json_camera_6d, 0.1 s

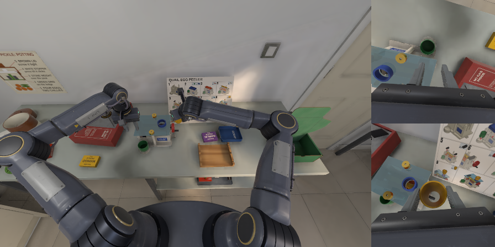R -41 -47 752, -30 6 95, 88 -37 31, 57. L -271 26 727, 0 64 77, -99 13 -10, 37. Base. Camera 1558, 0 -64 -77
{"right": {"position": [-0.041, -0.047, 0.752], "rotation": [-0.367, -0.929, -0.057, 0.879, -0.366, 0.305], "gripper": 0.057}, "left": {"position": [-0.271, 0.026, 0.727], "rotation": [0.163, 0.755, -0.635, -0.987, 0.126, -0.103], "gripper": 0.037}, "base": [0.000, 0.000, 0.000]}

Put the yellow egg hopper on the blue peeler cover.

{"right": {"position": [-0.057, -0.038, 0.745], "rotation": [-0.397, -0.916, -0.066, 0.858, -0.395, 0.329], "gripper": 0.054}, "left": {"position": [-0.298, 0.060, 0.699], "rotation": [0.163, 0.752, -0.639, -0.987, 0.126, -0.103], "gripper": 0.037}, "base": [0.000, 0.000, 0.000]}
